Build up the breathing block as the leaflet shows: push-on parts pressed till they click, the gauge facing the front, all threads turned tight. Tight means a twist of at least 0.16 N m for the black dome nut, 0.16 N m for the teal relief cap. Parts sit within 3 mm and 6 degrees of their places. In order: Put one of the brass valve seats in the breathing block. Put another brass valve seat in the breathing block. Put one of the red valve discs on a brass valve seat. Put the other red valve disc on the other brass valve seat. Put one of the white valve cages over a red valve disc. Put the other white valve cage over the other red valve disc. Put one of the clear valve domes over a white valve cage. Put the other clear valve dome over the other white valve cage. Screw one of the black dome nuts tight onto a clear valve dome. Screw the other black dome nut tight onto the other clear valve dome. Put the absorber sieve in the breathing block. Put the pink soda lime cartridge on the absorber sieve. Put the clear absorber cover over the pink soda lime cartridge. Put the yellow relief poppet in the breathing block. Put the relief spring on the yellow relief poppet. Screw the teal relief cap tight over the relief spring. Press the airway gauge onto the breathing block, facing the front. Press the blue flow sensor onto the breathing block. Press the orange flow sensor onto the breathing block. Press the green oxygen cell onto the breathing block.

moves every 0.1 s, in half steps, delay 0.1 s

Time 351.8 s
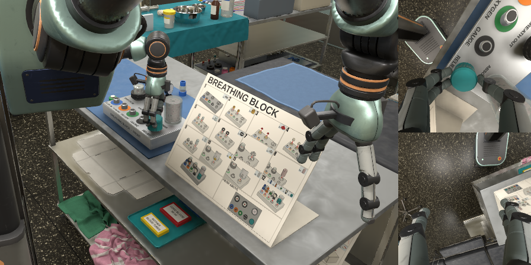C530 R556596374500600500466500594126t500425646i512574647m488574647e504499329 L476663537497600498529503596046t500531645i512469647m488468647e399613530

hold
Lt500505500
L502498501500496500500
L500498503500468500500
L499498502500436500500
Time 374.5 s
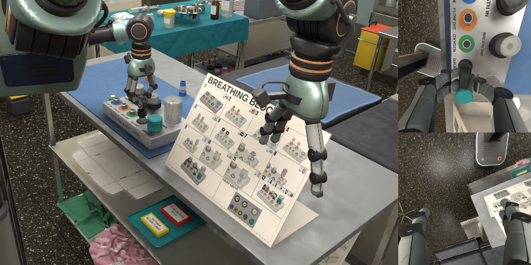C530 R542596388500600500467500594126t500425646i512574647m488574647e489499342 L464655550500600500577500563010t500513644i512487646m488486646e386610549

L500500500499498502500t500470482i500526486m500525487
L503504502499496504500t500469481i500527486m500526487
L503508502498496506500i500528485m500527486
L503512499
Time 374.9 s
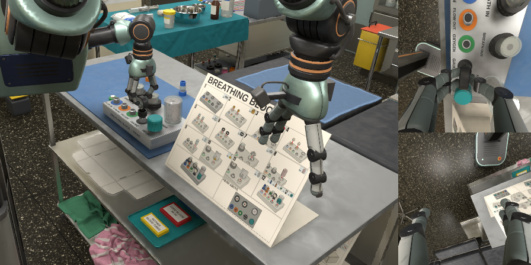C530 R542596387500600500467500594126t500425646i512574647m488574647e489500342 L465656550497600499576503565009t500513644i512487646m488487646e389613547

L498514499
L496518499
L497518501
L497516501
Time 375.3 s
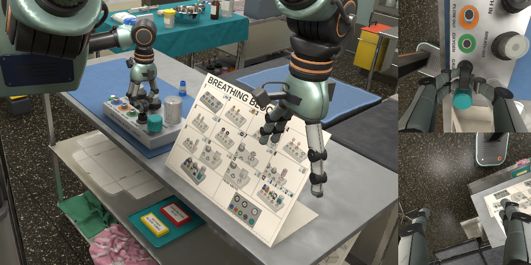C530 R542596387500600500467500594126t500425646i512574647m488574647e489500342 L465659550497600499576503565009t500513644i512487646m488487646e389614544

L500516500
L499520502
L497526501
L496532502t500468480i500527486m500526487
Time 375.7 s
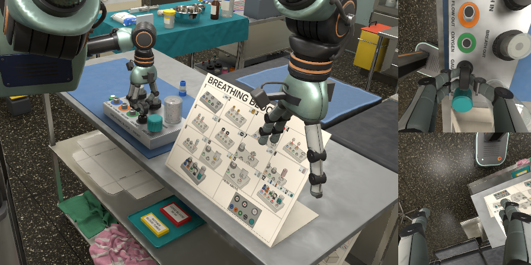C530 R542596387500600500467500594126t500425646i512574647m488574647e489499342 L465661550497600499576502565009t500513644i512487646m488487646e389615542

L497534505
L498534503
L498528503
L496518502
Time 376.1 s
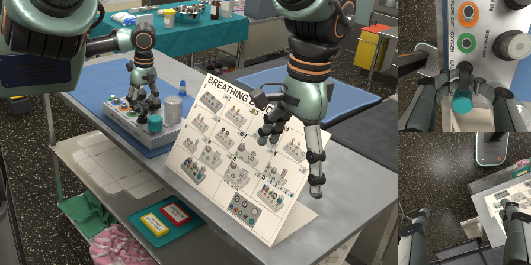C530 R541596387500600500467500594126t500425646i512574647m488574647e489499342 L465661550497600500576502565009t500512643i512486645m488486645e389615542

L496510502
L497504501
L497500501
hold
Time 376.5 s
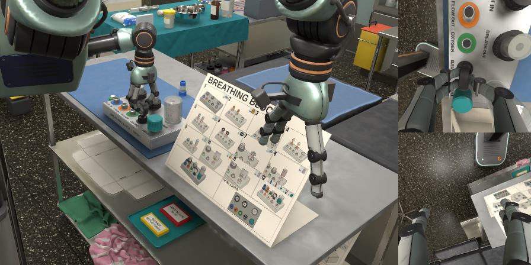C530 R542596387500600500467500594126t500425646i512574647m488574647e489499342 L465661550497600499576503565009t500512643i512486646m488486645e389615543

hold
L497498501
L497496501
hold
